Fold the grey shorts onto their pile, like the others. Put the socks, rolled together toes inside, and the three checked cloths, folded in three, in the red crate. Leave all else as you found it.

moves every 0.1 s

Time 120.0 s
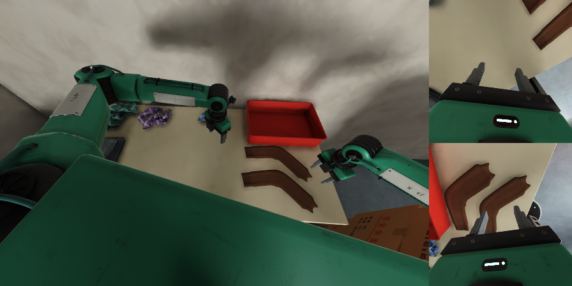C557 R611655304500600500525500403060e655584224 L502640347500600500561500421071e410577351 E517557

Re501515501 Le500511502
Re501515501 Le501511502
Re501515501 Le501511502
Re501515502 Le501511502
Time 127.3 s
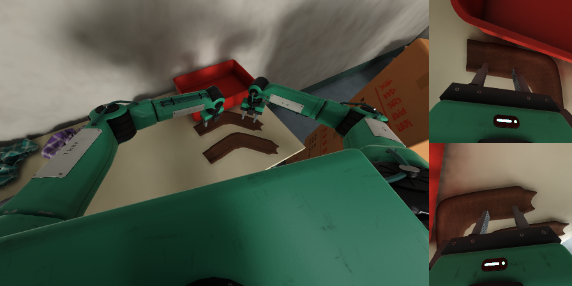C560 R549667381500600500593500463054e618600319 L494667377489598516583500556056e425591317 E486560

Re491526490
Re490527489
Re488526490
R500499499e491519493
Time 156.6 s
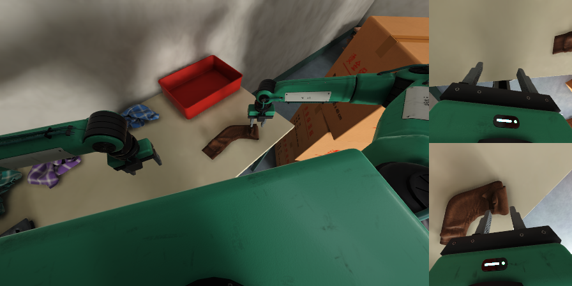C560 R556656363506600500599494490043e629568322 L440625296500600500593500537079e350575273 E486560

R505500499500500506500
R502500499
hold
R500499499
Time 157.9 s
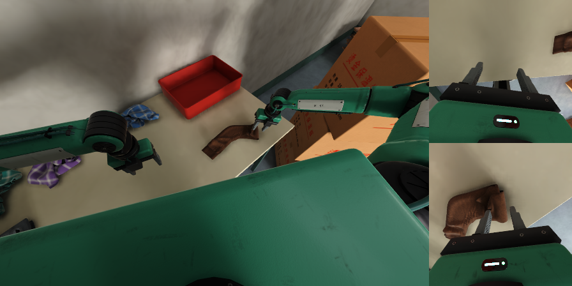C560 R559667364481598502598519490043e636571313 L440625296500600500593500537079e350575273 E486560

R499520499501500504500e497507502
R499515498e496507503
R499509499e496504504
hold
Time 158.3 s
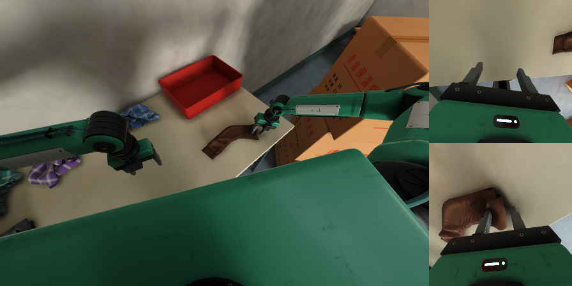C560 R560673364478597502597522490043e635573313 L440626296500600500593500537079e351575273 E486560

hold
R499503499500500501500
hold
hold
R498503499500500500492
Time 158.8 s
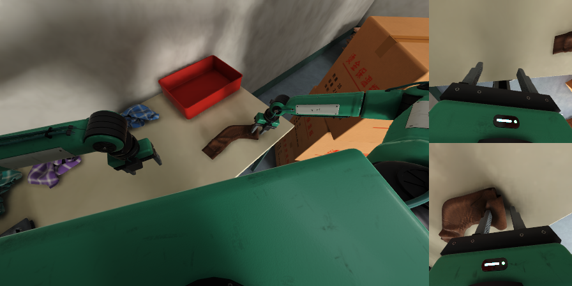C560 R560673364478597502597522490043e635573314 L440625297500600500593500537079e351575273 E486560

R496503499500500501483
R495501499500500501500
R496501499500500500490
R496501499
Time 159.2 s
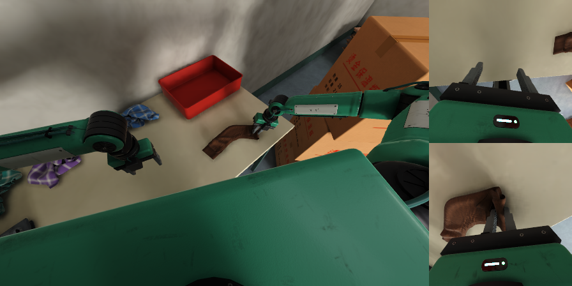C560 R558673364477597502597523490017e634573315 L440625296500600500593500537079e351575273 E486560

R497501499500500500492
R497501499
R497502499500500500495
R497501499500500500495
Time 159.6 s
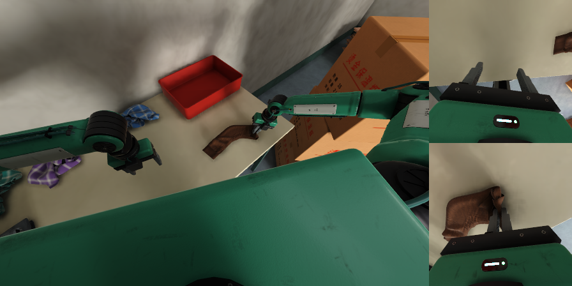C560 R557673364477597502597523491007e634574315 L440625296500600500593500537079e351575273 E486560

R497501499
hold
hold
hold
R499500499500500498500
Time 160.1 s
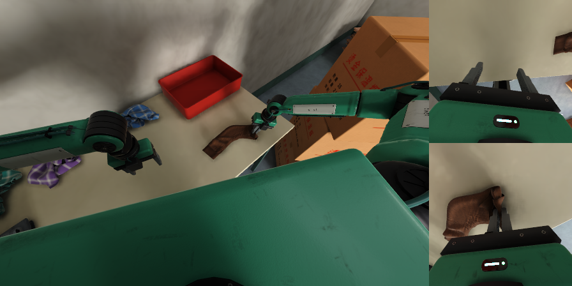C560 R556673364477597502597523491007e634574315 L440625296500600500593500537079e351575273 E486560

R498497499500500495500
R496493499499500492500
R495488499499500489500
R494487500499500486500
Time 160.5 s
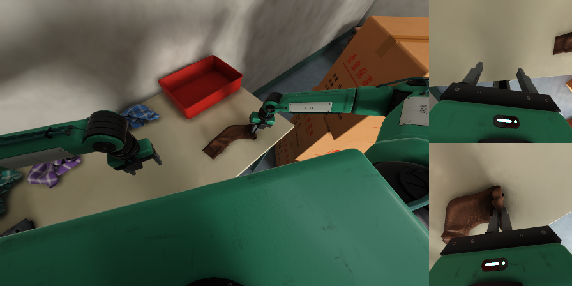C560 R555670364487599501599513490007e631573319 L440625296500600500593500537079e351575273 E486560

R494488500499500484500
R494490500499500483500
R494492500499500483500
R493493500499500483500e469497525
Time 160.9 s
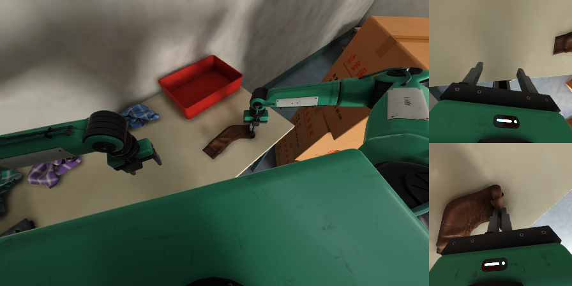C560 R552666364511599499599489490007e621572328 L440625296500600500593500537079e351575273 E486560

R493494500499500483500e466497525
R492494500499500483500
R492495499499500483500
R492496499499500483500
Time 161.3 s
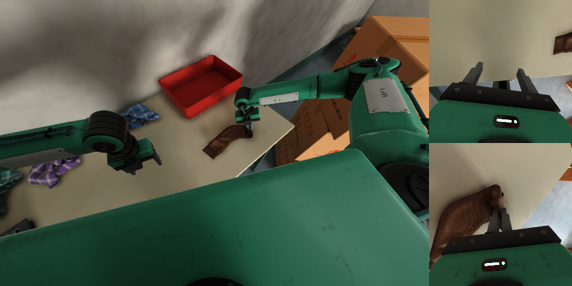C560 R549664365536593496593464491006e607572338 L440625296500600500593500537079e351575273 E486560

R493498500499500483500
R493500500499500483500
R492501500499500483500
R492502499499500483500
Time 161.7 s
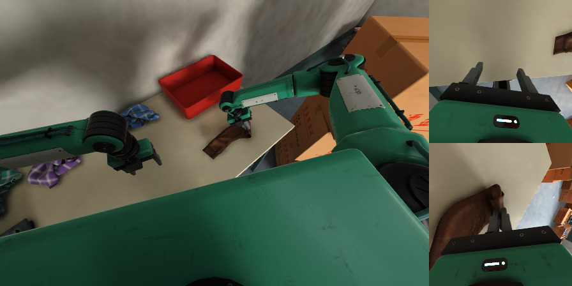C560 R546664365558581494581442492006e591574345 L440625296500600500593500537079e351575273 E486560

R492503499499500483500
R492504499499500485500
R493504500499500487500
R496503500499500491500
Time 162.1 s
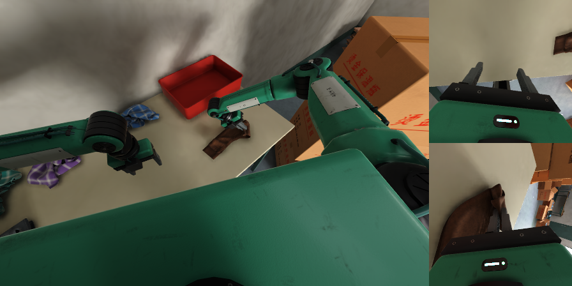C560 R542666365575566492566425493006e576579348 L440625296500600500593500537079e351575273 E486560

R498502499500500495500
R499501499500500498500
hold
hold
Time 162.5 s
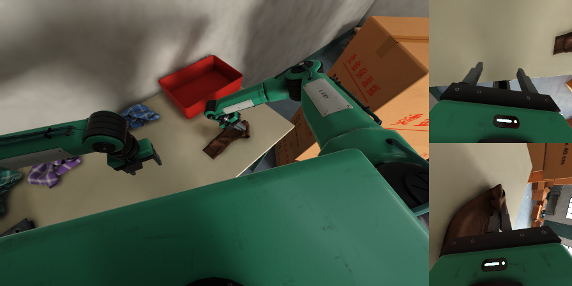C560 R541667365578562492562422494006e572580348 L440625296500600500593500537079e351575273 E486560

hold
R501498499500500501510
R501497499501500502522
R500497499501500503500
R500497499500500504500
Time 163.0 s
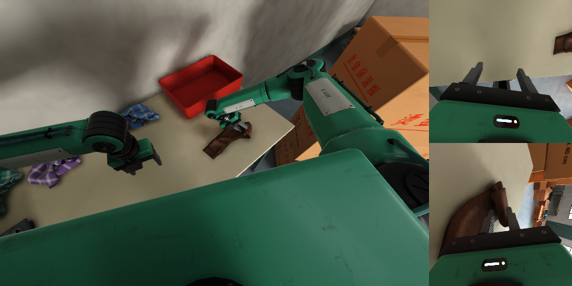C560 R541666365576564492564423493028e574579348 L440625296500600500593500537079e351575272 E486560

hold
hold
hold
R497499500
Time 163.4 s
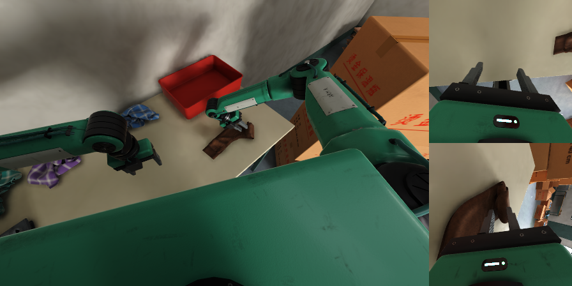C560 R541666365575566492566425493028e575579348 L440625296500600500593500537079e351575272 E486560

R492498500500500502500
R485495500501500504500
R481493500501500505503
R483490501501500508500
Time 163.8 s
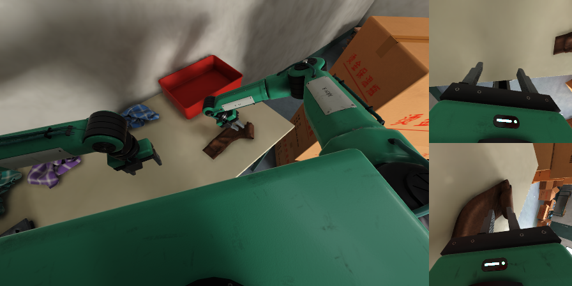C560 R535664366572569493569428493031e573578349 L440625296500600500593500537079e351575272 E486560

R489488501501500511506
R496486500501500514500
R502484499501500517505
R506483499501500519500
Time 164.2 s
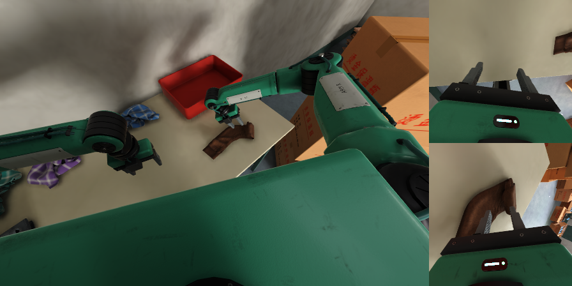C560 R532660366559581494580441492042e583574348 L440625296500600500593500537079e351575272 E486560

R508485498501500519505e544486489
R510490498501500519500
R510494499502500519504
R514499498502500519500
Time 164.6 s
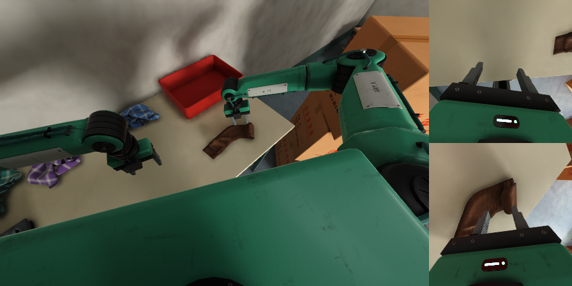C560 R536654366534594497594466491051e602569341 L440625296500600500593500537079e351574273 E486560

R517501498501500518503
R518502497501500517500
R516501498501500514500
R512501498501500510500
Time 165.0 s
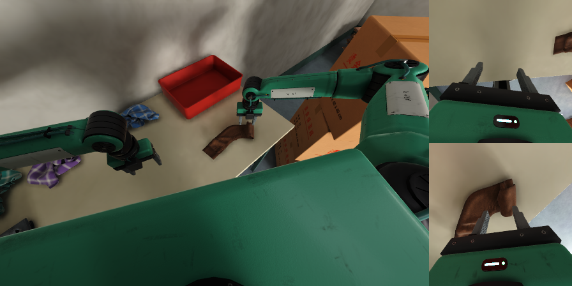C560 R543655365506600500599494490054e620569330 L440625296500600500593500537079e351574273 E486560

R507500498500500506500
R504500499500500503500
hold
hold
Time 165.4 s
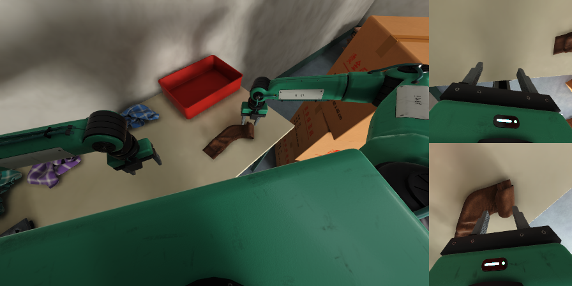C560 R545655365500600500600500490054e624570326 L440625296500600500593500537079e351574273 E486560

hold
R503501498500500502500
R508504498500500505497
R514510499501500509500
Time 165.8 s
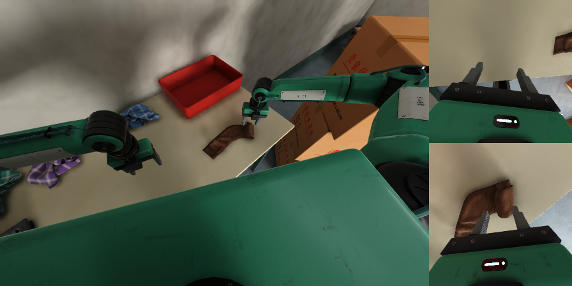C560 R547656365497600500599503490053e626570324 L440625296500600500593500537079e351574273 E486560

R517515499501500513495
R513519498501500515500
R508520499501500514500
R503522499501500510500
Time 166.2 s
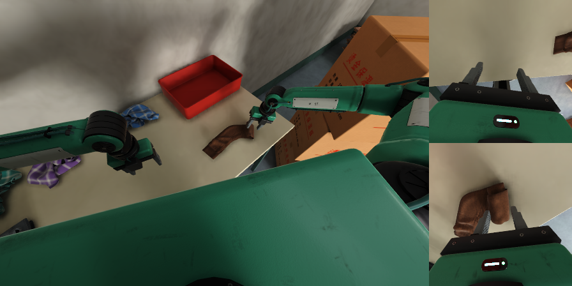C560 R552664365477597502597523491048e634573315 L440625296500600500593500537079e350575273 E486560

R500523499501500506500e499508499
R499518499e496506503
R500511499500500502500e497505502
R500505499e498502502
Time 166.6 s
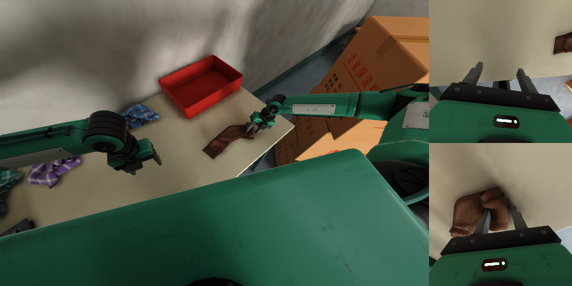C560 R553672365471596503595529491048e634575315 L440625296500600500593500537079e351575273 E486560

hold
R500503499
hold
R500503499500501500491
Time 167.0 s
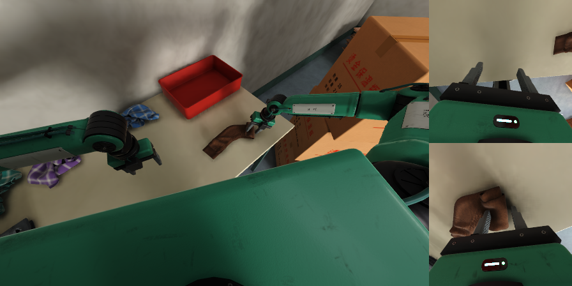C560 R553672365471596503595529491047e634575315 L440625296500600500593500537079e351575273 E486560

R498503499
R496502499500500500484
R495501499
R496500499500500501490
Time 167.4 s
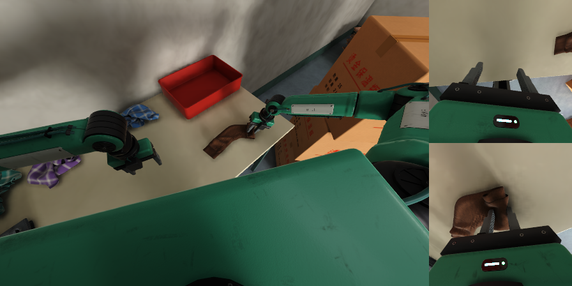C560 R551673365471596503595529490020e633575315 L440625296500600500593500537079e351575273 E486560

R495500499
R496500499500500500490
R496500499
R497501499500500499495
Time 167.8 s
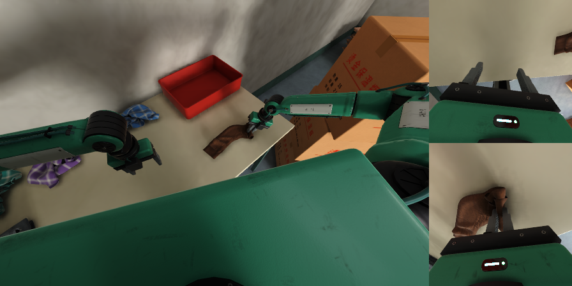C560 R550672365470595503595530490011e633576316 L440625296500600500593500537079e351575273 E486560

R497501499500500499495
R497501499
R497501499
hold
